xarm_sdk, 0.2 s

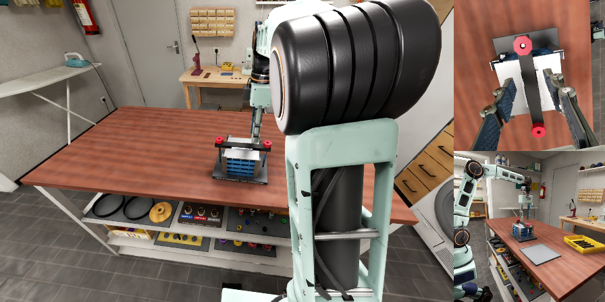R 513 98 184, 0 0 -100, -100 -5 0, 47. Base. Head 6 40. Camera 4 144 520, 76 8 -64, 11 -99 0
arm.set_servo_cartesian([513.5, 97.6, 183.6, -179.8, 0.3, -87.3])
arm.set_gripper_position(292)
base.move(0.0, 0.0, 0.0)
head.move(6.1, 40.0)

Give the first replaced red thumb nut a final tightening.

arm.set_servo_cartesian([512.3, 81.0, 183.7, -179.8, 0.3, -62.3])
head.move(5.9, 40.0)
